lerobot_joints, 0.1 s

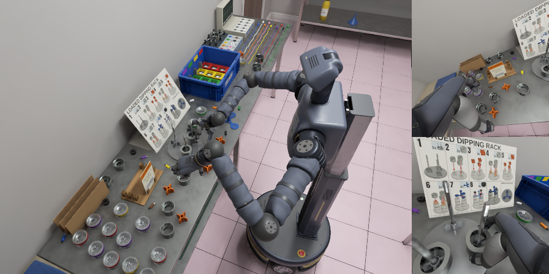R joints 68 27 -91 93 23 -79 134, 631 -87 64, 35 31 -88, 67 -74 1, 56, tips 15 11 125, 23 82 125, 6 83 125, -10 43 56, -22 42 51. L joints 61 66 -34 115 67 -91 45, 520 329 310, 1 -10 -99, -99 -10 0, 80, tips 15 1 125, 24 -94 126, 6 -94 125, -10 -40 66, -21 -39 60. Torso joints 721. Base. Camera 263 1006 1305, 17 -65 -74, -98 -22 -4
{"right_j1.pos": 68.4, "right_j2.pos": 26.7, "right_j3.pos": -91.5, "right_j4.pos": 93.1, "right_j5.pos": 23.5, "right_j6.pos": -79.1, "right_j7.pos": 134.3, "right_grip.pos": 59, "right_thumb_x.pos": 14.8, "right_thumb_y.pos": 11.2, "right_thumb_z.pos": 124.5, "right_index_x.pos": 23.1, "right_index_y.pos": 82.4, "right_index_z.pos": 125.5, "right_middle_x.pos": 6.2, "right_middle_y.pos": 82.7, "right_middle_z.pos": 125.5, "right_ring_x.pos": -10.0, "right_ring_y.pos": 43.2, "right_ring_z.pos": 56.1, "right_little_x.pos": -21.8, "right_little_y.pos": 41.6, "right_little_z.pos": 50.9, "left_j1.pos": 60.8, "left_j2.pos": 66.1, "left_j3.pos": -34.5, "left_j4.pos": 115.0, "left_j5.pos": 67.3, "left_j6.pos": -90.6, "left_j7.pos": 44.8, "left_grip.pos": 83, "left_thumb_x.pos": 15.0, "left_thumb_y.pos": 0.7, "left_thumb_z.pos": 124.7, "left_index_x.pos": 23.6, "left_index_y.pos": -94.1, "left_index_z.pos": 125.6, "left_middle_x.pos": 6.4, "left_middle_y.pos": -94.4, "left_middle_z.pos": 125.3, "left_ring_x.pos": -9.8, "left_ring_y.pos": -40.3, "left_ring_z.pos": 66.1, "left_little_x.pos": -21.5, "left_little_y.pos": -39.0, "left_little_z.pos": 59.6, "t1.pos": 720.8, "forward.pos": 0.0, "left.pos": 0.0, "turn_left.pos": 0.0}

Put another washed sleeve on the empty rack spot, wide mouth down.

{"right_j1.pos": 67.5, "right_j2.pos": 26.6, "right_j3.pos": -91.7, "right_j4.pos": 92.6, "right_j5.pos": 22.6, "right_j6.pos": -78.4, "right_j7.pos": 134.7, "right_grip.pos": 43, "right_thumb_x.pos": 18.0, "right_thumb_y.pos": 43.8, "right_thumb_z.pos": 117.5, "right_index_x.pos": 22.1, "right_index_y.pos": 63.8, "right_index_z.pos": 122.4, "right_middle_x.pos": 6.0, "right_middle_y.pos": 66.2, "right_middle_z.pos": 121.3, "right_ring_x.pos": -10.2, "right_ring_y.pos": 43.1, "right_ring_z.pos": 55.9, "right_little_x.pos": -21.4, "right_little_y.pos": 41.6, "right_little_z.pos": 50.9, "left_j1.pos": 60.8, "left_j2.pos": 66.2, "left_j3.pos": -34.4, "left_j4.pos": 115.1, "left_j5.pos": 67.3, "left_j6.pos": -90.6, "left_j7.pos": 44.8, "left_grip.pos": 83, "left_thumb_x.pos": 15.0, "left_thumb_y.pos": 0.7, "left_thumb_z.pos": 124.6, "left_index_x.pos": 23.5, "left_index_y.pos": -94.8, "left_index_z.pos": 125.5, "left_middle_x.pos": 6.4, "left_middle_y.pos": -94.9, "left_middle_z.pos": 125.3, "left_ring_x.pos": -9.9, "left_ring_y.pos": -40.3, "left_ring_z.pos": 66.3, "left_little_x.pos": -21.3, "left_little_y.pos": -39.0, "left_little_z.pos": 59.7, "t1.pos": 720.9, "forward.pos": 0.0, "left.pos": 0.0, "turn_left.pos": 0.0}
